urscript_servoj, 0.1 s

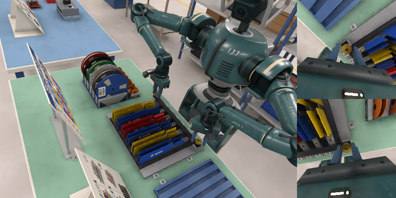R joints 98 45 -121 137 -106 69 -87, 286 -157 58, 1 1 -100, -1 -100 -1, 29. L joints 84 56 -106 138 71 -79 124, 287 188 59, 1 0 -100, 65 -76 0, 41. Torso joints 496. Base. Camera 872 507 783, -47 -59 -66, -84 52 14
servoj([1.7050, 0.7925, -2.1051, 2.3911, -1.8457, 1.2003, -1.5106]) # right
rq_move(188) # right
servoj([1.4684, 0.9800, -1.8553, 2.4086, 1.2452, -1.3741, 2.1728]) # left
rq_move(161) # left
set_torso([0.496])
set_base([0.000, 0.000, 0.0000])

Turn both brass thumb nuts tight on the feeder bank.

servoj([1.7242, 0.7851, -2.1256, 2.3914, -1.8401, 1.1871, -1.5071]) # right
rq_move(255) # right
servoj([1.4701, 0.9787, -1.8577, 2.4070, 1.2434, -1.3716, 2.1726]) # left
